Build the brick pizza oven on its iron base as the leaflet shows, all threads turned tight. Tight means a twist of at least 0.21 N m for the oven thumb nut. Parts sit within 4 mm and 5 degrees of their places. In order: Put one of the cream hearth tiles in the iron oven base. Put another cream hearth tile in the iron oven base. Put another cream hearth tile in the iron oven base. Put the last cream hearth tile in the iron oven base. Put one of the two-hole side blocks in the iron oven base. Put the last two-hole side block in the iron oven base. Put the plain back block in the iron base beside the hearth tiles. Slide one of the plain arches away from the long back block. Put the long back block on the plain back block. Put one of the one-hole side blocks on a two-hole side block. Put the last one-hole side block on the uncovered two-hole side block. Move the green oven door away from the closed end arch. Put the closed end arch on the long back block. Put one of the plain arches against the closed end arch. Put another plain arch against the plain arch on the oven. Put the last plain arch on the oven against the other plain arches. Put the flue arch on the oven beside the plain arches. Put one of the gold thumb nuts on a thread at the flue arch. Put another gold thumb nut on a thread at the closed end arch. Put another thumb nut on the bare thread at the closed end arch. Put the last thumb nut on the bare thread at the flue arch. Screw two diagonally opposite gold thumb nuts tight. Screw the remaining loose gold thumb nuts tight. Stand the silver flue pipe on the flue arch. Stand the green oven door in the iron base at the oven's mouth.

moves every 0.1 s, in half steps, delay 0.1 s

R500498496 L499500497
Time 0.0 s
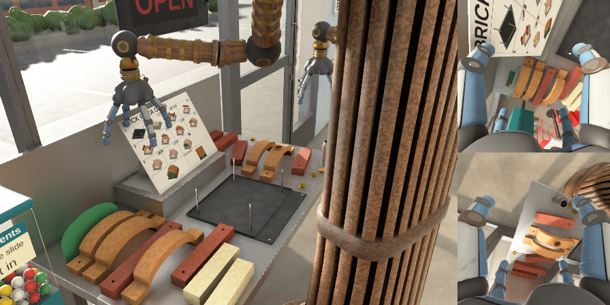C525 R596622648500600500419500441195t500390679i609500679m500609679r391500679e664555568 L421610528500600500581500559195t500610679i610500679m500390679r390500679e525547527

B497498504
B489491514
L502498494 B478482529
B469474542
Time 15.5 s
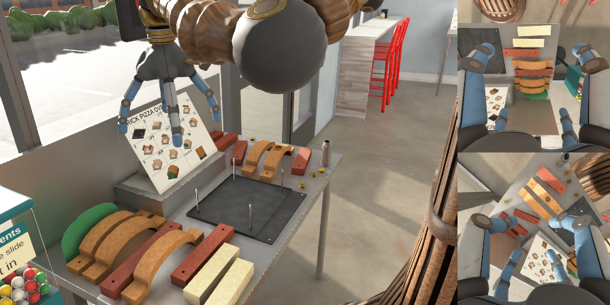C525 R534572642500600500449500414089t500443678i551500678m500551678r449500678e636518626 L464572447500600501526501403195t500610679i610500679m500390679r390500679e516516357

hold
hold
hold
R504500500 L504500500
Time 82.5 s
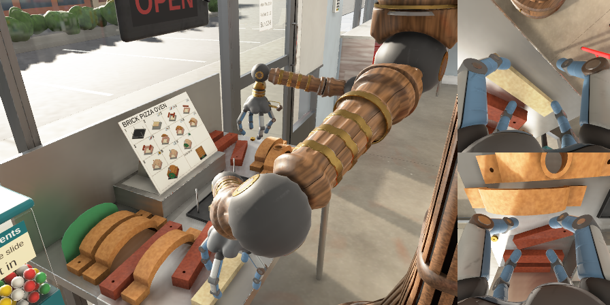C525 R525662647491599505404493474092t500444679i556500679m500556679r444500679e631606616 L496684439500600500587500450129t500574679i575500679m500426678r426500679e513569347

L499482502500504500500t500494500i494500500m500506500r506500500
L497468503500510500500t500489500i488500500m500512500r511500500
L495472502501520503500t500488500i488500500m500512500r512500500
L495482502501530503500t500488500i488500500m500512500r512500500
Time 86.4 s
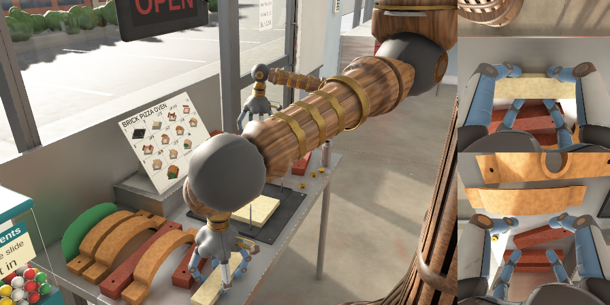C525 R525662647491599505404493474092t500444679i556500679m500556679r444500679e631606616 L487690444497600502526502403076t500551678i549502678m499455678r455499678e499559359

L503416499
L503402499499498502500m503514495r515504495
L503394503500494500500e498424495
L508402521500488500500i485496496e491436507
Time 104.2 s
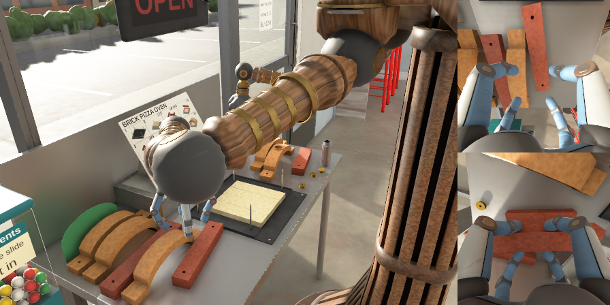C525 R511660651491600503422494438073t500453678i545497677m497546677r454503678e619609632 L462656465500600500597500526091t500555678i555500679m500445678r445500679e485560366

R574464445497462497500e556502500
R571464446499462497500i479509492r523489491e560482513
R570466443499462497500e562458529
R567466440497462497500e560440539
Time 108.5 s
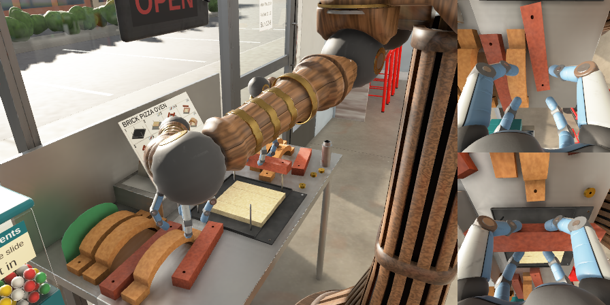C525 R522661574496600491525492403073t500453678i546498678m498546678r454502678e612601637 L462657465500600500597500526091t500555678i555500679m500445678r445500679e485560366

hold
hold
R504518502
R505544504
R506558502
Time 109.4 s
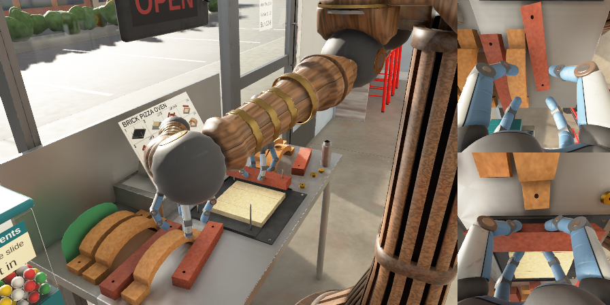C525 R522682574496600491525492404073t500453678i546498678m498546678r454502678e616608633 L462657465500600500597500526091t500555678i555500679m500445678r445500679e485560366

R504528502t499513496i483507494m507482494r519493494
R502510501t500504499i494504499m504494499r506496499
Rt500499500i501500500m500501500r499500500
Rt500499500
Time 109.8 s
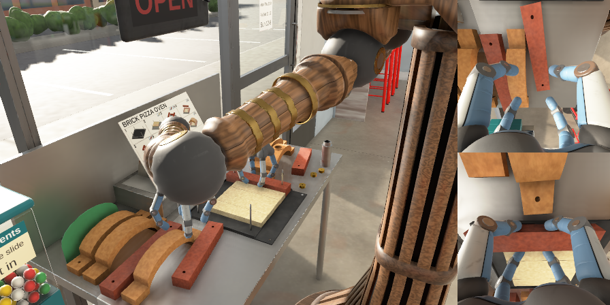C525 R522686575496599491525492403075t500452678i546498678m497547678r453503678e616609632 L462656465500600500597500526091t500555678i555500679m500445678r445500679e485560366

Rt500498500i502501500m501502500r498499500
Rt500498500i502501500m501502500r498499500
Rt500494500i507502500m502506500r494498500
Rt500493500i508502500m503508500r493497501
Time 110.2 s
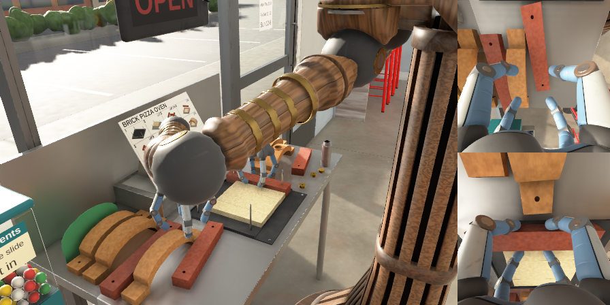C525 R523686574496600491525492403082t500448679i550498678m498550678r450502678e616609632 L462657465500600500597500526091t500555678i555500679m500445678r445500679e485560366

Rt500496500m502506500r494497501
hold
hold
hold
R503480503 L514506508501498503500t500506500i506500500m500494500r494500500
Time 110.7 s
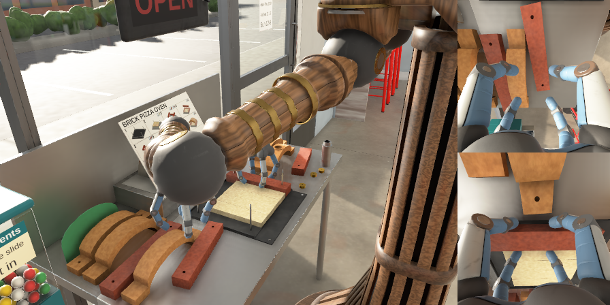C525 R523686574496600491525492403092t500444679i556499678m499556678r445500679e616609632 L462657465500600500597500526091t500555678i555500679m500445678r445500679e485560366

R502460510r497500500 L525516513503494508500t500509500i510500500m500491500r490500500
R504450530r499500500 L533534514506488516500
R507448551 L539550517510482522500r495500500
R506450572503500499500 L537560516511480524500
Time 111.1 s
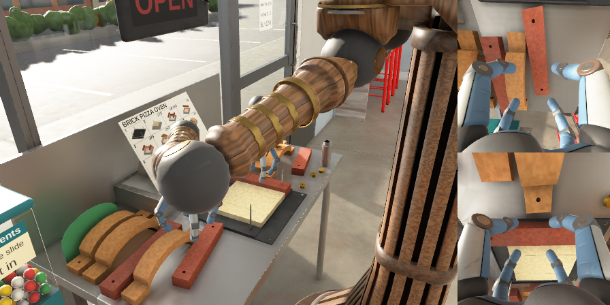C525 R523677579496600491525492403092t500444679i556499678m499556678r443500679e618604636 L467663467492600503594507533107t500564678i564500679m500437678r436500679e490570365

R507454586 L529562513511482524500e544574495
R506456592503500499500 L519556511508490517500e530554502
R508456593503500499500 L513544506
R508456593503500497500 L506524502
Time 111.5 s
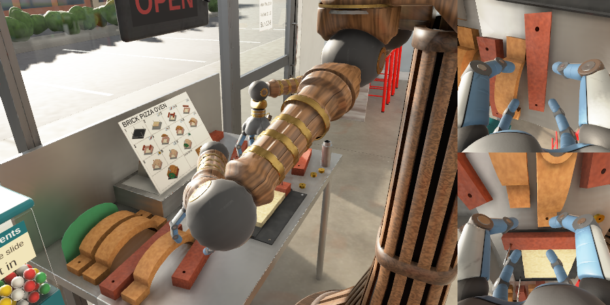C525 R524668596497600493525494403092t500444679i556499678m499556678r443500679e622597641 L471674470478597508589517543108t500564678i565500679m500436678r436500679e496581364

R506458592 L503508499
R507456590503500499500
R507458590504500500500
R495464592505500498500 Lm501499501
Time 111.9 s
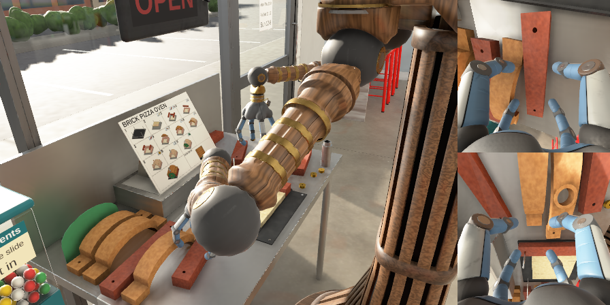C525 R525659616498600494525495403092t500444679i556499678m499556678r443500679e628587646 L472678470477597508589517543108t500564678i565500679m500436678r436500679e497583364

R480476592
R464488589503500499500
R455494590504500500500
R452498586e449474508
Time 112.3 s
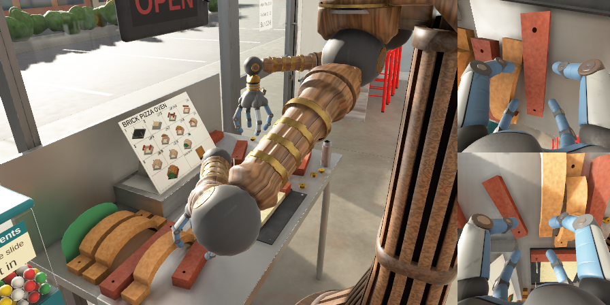C525 R521653637499600496525497403092t500444679i556499678m499556678r443500679e625580649 L472678470477597508589517543109t500564678i565500679m500435679r436500679e497583364

R452500586504500500500 Lm500500499
R455500585506500501500
R458502578
R468510558
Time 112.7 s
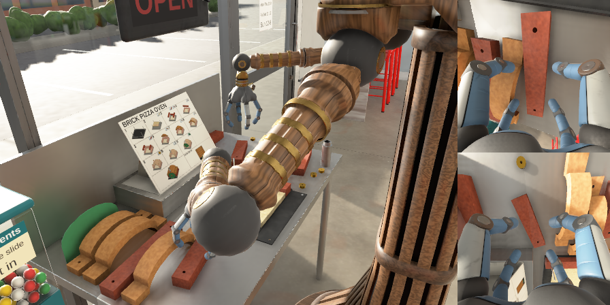C525 R509653659500600498525498403092t500444679i556499678m499556678r443500679e611575650 L472678470477597508589517543109t500564678i565500679m500436678r436500679e497583364

R481516535 Lm501499500
R492512514
Lm501499501
R503500499
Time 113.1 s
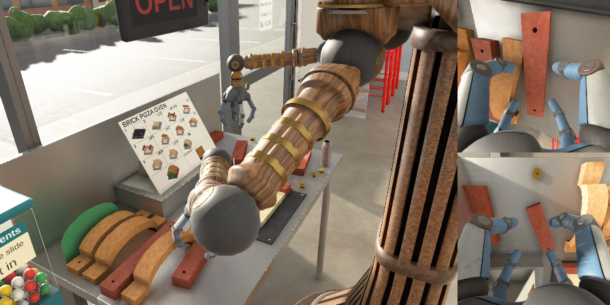C525 R504656666500600499525499403092t500444679i556499678m499556678r443500679e607575650 L472678470477597508589517543109t500564678i565500679m500436678r436500679e497583364

Lm501499501
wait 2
R501498498 L500500500
L499500502
R501498498
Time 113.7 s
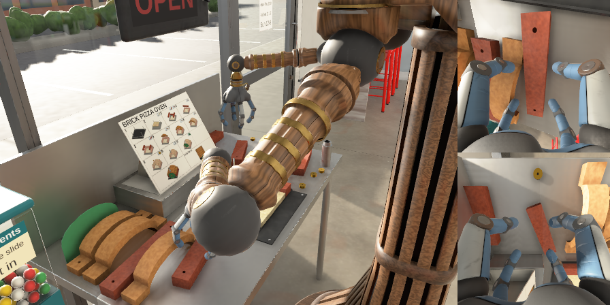C525 R504656666500600500525500403092t500444679i556499678m499556678r443500679e608575650 L472678470477597508589517543109t500564678i565500679m500436679r436500679e497583364

L500500500500500500500
Lm502498499
hold
L501506498
L501518498500500500500
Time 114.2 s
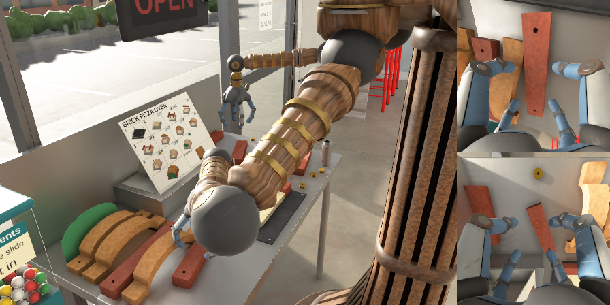C525 R504656666500600500525500403092t500444679i556499678m499556678r443500679e608575650 L472678471477597508588517543108t500564678i565500679m499436678r436500679e497583364

L500524500
L500522500m503497501
R501500498501500498500 L500526500
L498526499m504498501
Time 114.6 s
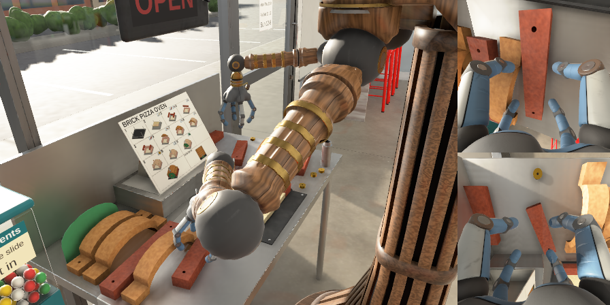C525 R505656666500600500525500403092t500444679i556499678m499556678r443500679e607575650 L472682470475597507588519544110t500564678i565500679m498435678r436500679e498586365

L498520499m505498501
L500516500
L503516499m504499500e492500508
L503518499
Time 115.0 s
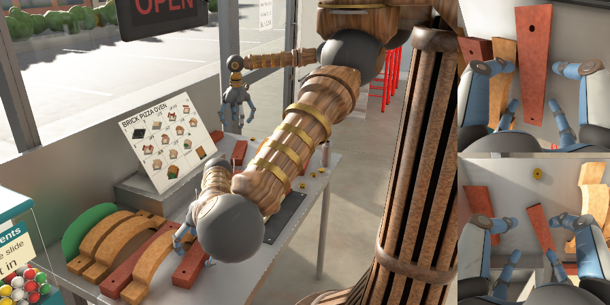C525 R504656666500600500525500403092t500444679i556499678m499556678r443500679e607575650 L472686471476597508588518544111t500564678i565500679m501434679r436500679e499588366

Rt500499500 L503514499m502500500
L505506498
R501498498 L509504495500500496500m501500500
L509504493498500495500i499501500m499501500
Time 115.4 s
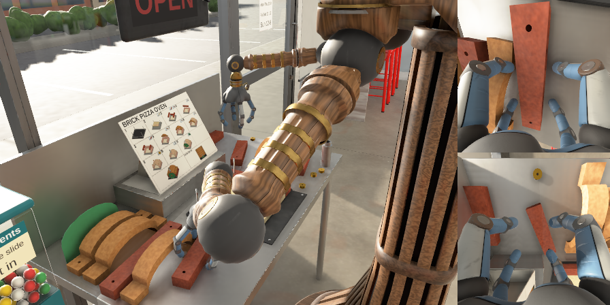C525 R504656666500600500525500403093t500443679i556499678m499556678r443500679e607575650 L473688470477597508588517544111t500564678i566498679m503434679r436500679e499588365

L509504493496500494500i498502500m497501499
L511504494495500491500
L512504492i496503500m498501500
L513506490496500494500
